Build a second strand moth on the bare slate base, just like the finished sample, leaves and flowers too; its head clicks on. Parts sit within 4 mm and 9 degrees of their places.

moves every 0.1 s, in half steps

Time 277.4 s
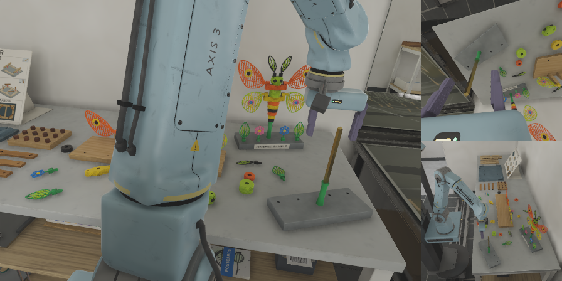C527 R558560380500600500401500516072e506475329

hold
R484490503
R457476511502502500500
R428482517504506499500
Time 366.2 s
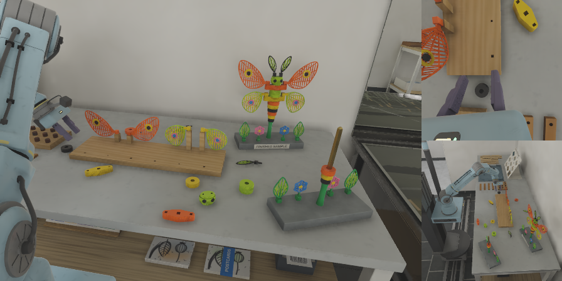C527 R394601445557582500500500400044e417516394

R406538532500498500500e425568522
R435542522e446560517
R468528513
R491510504
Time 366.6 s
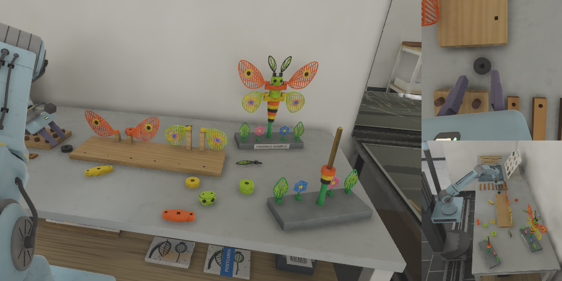C527 R382608449557582500501500400044e404529398

hold
hold
R513516501
R522530499502500500500
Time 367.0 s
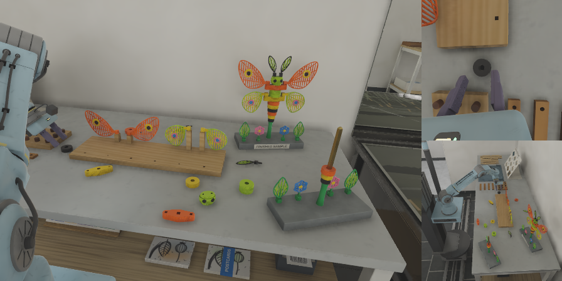C527 R384610449557582501501500400044e405529399

R525534501
R520526500500500500495
R513516503
R503506505
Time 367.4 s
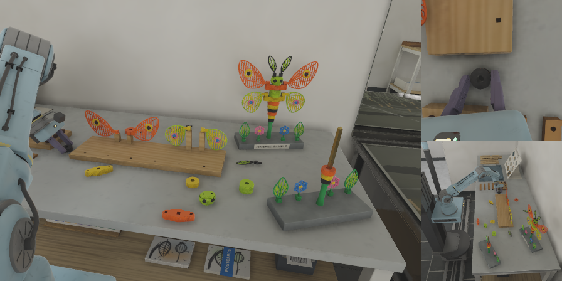C527 R388615450557582501501500400039e407531400

hold
hold
R500498500500500500494
hold
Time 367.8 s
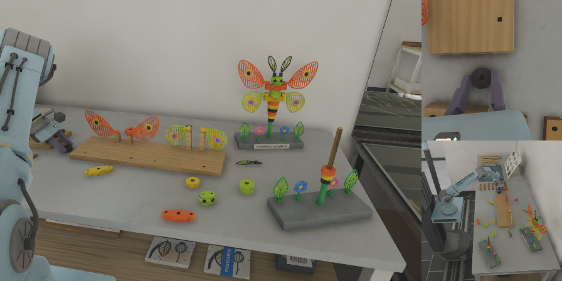C527 R387615450557582501501500400035e407531400

hold
R500494500
R500486500
R500476500
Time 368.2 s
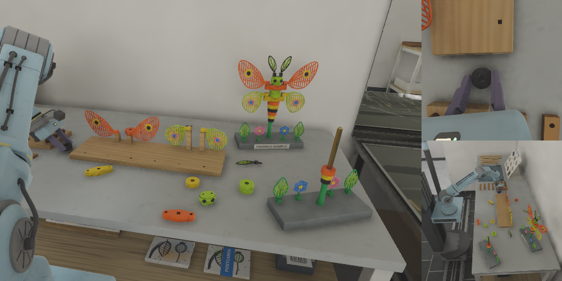C527 R387613450557582501501500400035e407530400

R500470500
R500480500
hold
hold
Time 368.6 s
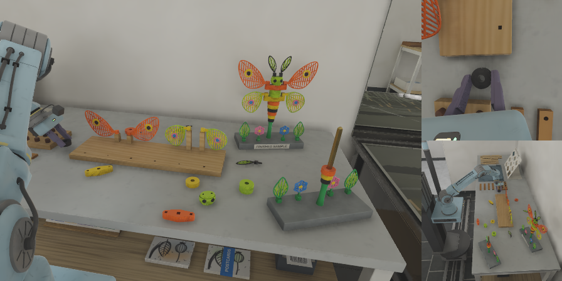C527 R388610450557582501501500400035e407528399

hold
R517474492
R540450486
R572444475e563434477
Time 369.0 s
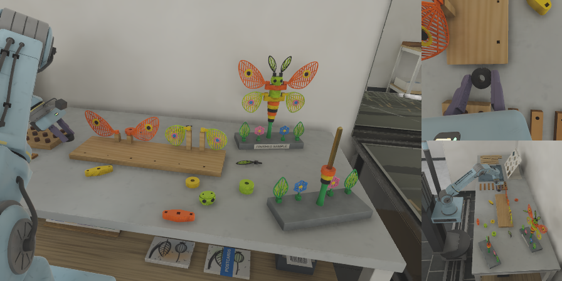C527 R394603448557582501501501400035e411522397

R595454468500502500500e578430474
R609460463e581430467
R612462458500502500500e579434459
R616466460500504500500
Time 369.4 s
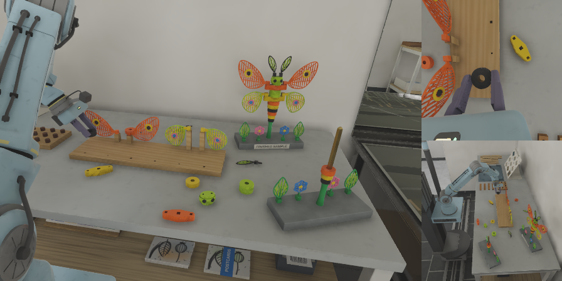C527 R414595440557582501500501400035e428507389

R616466460
R612466460
R614466460498502500500
R616466460500504500500e560456443
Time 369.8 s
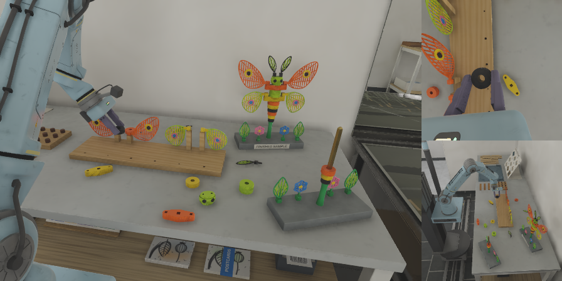C527 R443587430557582499498501400035e442495377

R616466460500504500500e555460440
R616466460e546464437
R616466460500502500500e540466437
R614466460500504500500e534470440
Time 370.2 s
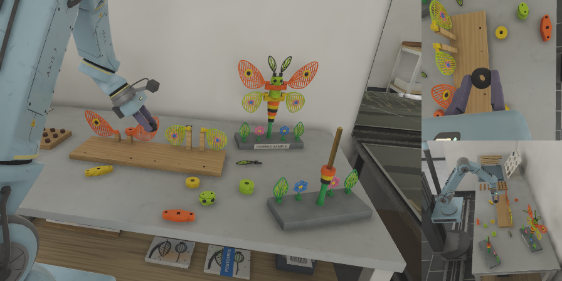C527 R469580421557582498496501400035e453487363

R615464462e529476443
R614466460500502498500e525478446
R614466460500504498500e524482448
R616466460
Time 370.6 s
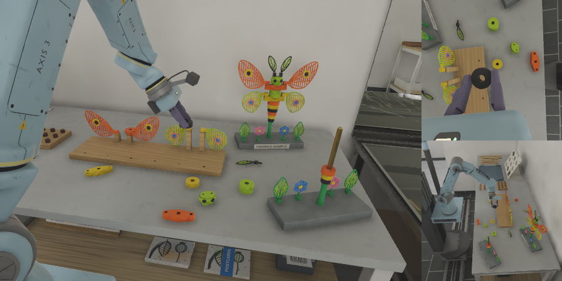C527 R494572412557582496493500400035e459482351

R614466460500502500500
R616466460500504500500
R616466460
R616466460500502500500
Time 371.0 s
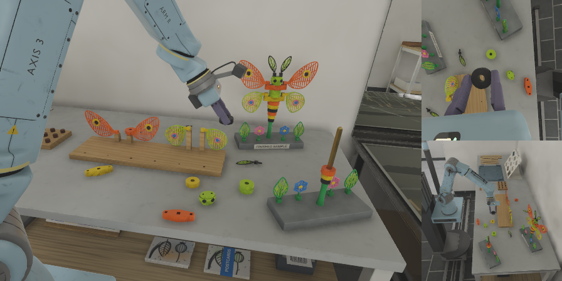C527 R520565403557582495491500400035e464480343

R614466460
R616466460500502498500
R614468460500504498500e543510479
R616466458
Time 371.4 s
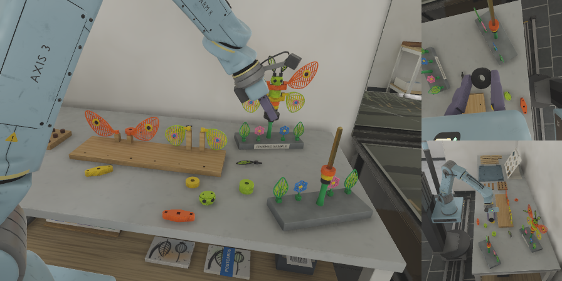C527 R545557395557582494489500401035e472481338

R618468457502502500500
R616468460
R609476463500502500500
R591494467
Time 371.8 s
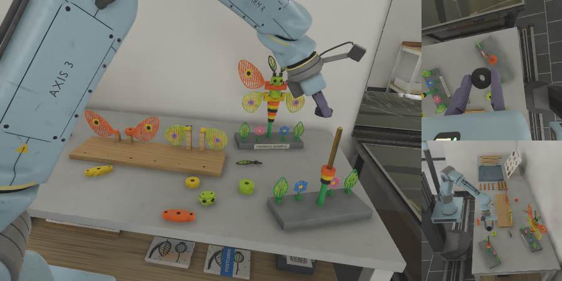C527 R569551386557582493488500401035e483486335

R568510476
R538510486
R511504496
hold
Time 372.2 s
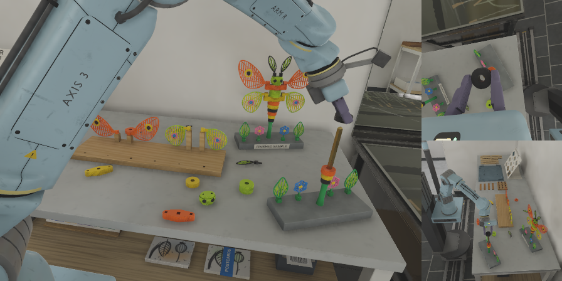C527 R577553383557582494488501401035e489490334

hold
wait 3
R498500502
hold
hold
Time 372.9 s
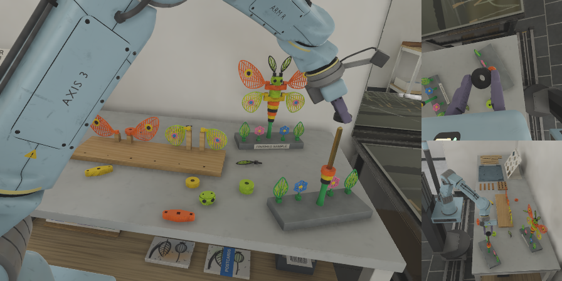C527 R576553384557582494488501401035e489490335

hold
R502508500
R502514500
R502518500498500500500
R500516500
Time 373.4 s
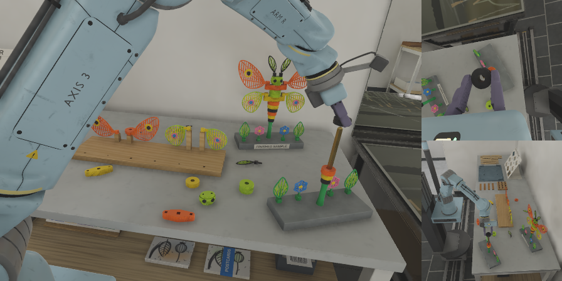C527 R577555383557582493488500401035e490490335

R500518500
R500524500
R500542500
R500558500e517514505
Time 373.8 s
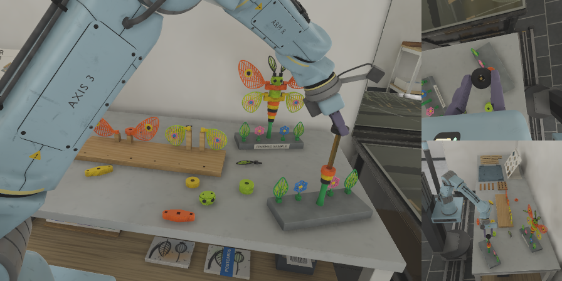C527 R577562383557582493488500401035e491492336

R500570500e522518508
R500574500
R498572500
R498564500
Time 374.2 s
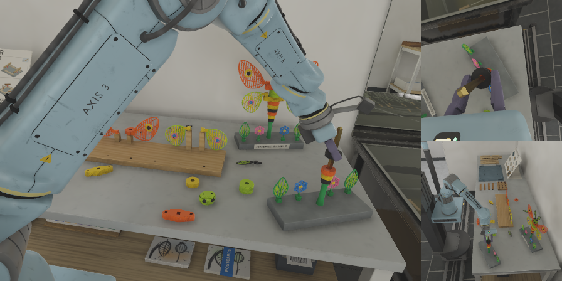C527 R577575383557582493488500401035e496496339

R500542500
R500522500
R500506500
hold
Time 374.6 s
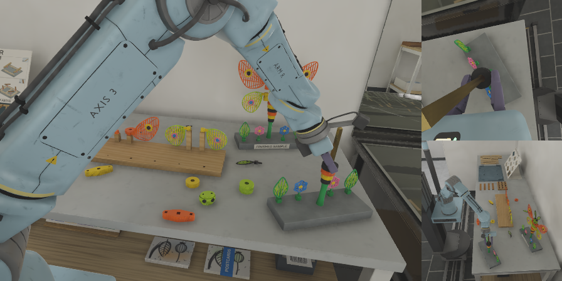C527 R577583383557582493488500401035e497498341

hold
R500500500500500500506
hold
hold
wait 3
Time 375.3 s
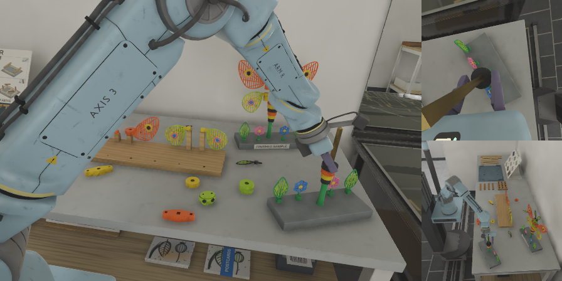C527 R577583383557582493488500401041e497498341

R500500498
R497496496
R491488496
R482476500
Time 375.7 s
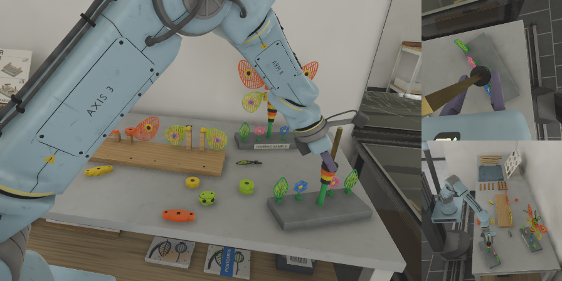C527 R575581383557582493488500401041e496497340

R474462503
R468454505
R466454505
R465462509
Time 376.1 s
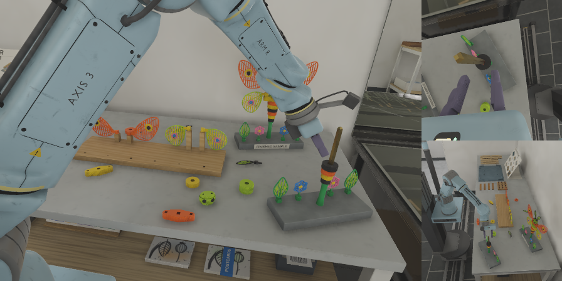C527 R568572384557582493488500401041e490491338

R452482514500498500500
R425510522500496500500
R404532530500492500507e461482510
R394544532500490500500e464486516
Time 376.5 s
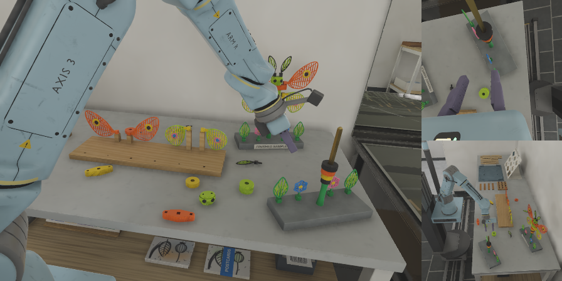C527 R551575389558582496493500400047e482487339

R392550531500492502500e466490523
R389552535500492502500e468494531
R391552535500492500500e470500535
R392552531500492500500e473504538
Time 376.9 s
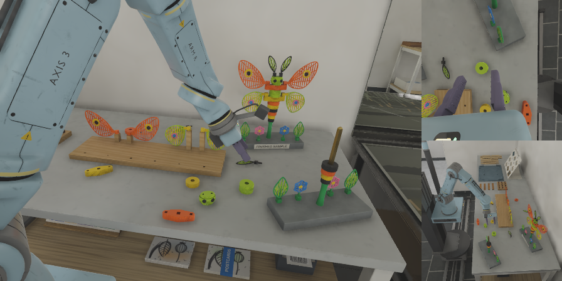C527 R527586396558582500499500400048e474485346

R392552531e476508542
R390552533500498502500e478514550
R390554533e479518555
R396556530e482526561
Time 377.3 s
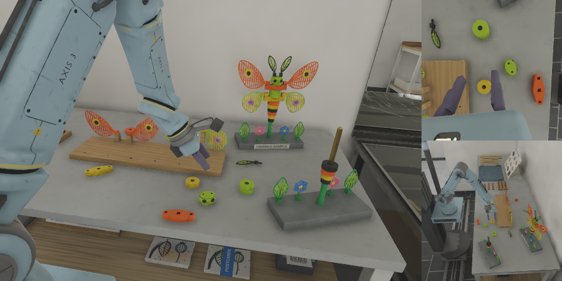C527 R503598403557582501501500400048e469488357

R415556524
R440554517
R467540509500500500500
R488518502
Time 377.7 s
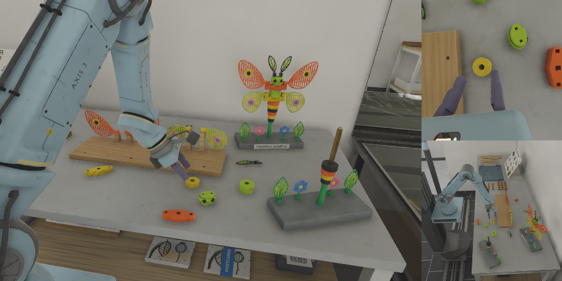C527 R491608406558582501501500400048e467494368

hold
hold
hold
R511516502
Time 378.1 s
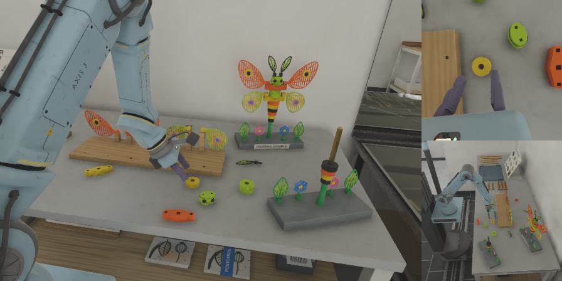C527 R492608406557582501501501400048e467495368

R521532502
R525534501
R520526500500500500495
R511516502
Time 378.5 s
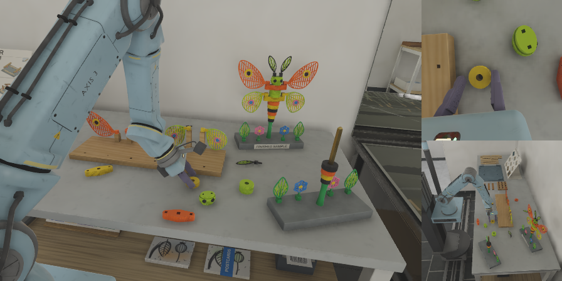C527 R496615407557582501501500400045e471499372

R503506504
hold
R500500502
R500500502500500500494
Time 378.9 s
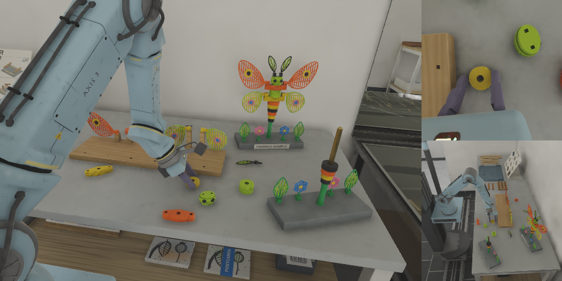C527 R496615407557582501501500400041e471500373

hold
R500498500
R500492500
R500486500
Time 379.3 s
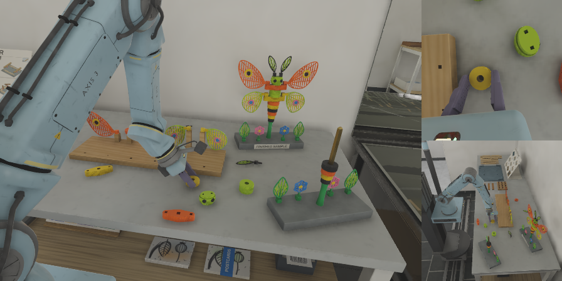C527 R496614407557582501501500400039e471500372

R500478500
R500472500
R500480500
hold
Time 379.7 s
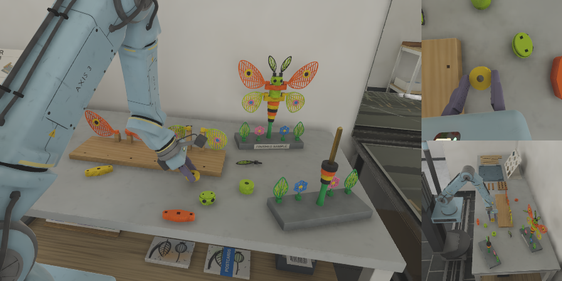C527 R496610407557582501501500400039e469496369

R500500500
hold
R500496500
R502472500
R506442499
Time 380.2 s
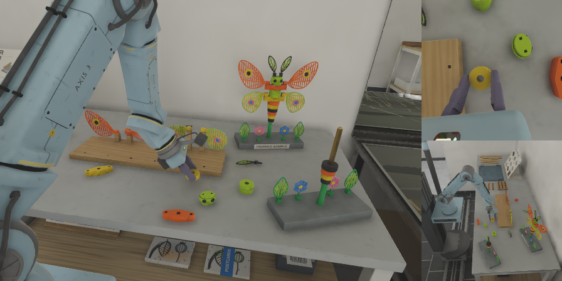C527 R497607407557582501501500400039e469495367

R519414494500504500500e487454437
R537398490500506500500e488450425
R563402481500508500500
R585414474500508500500
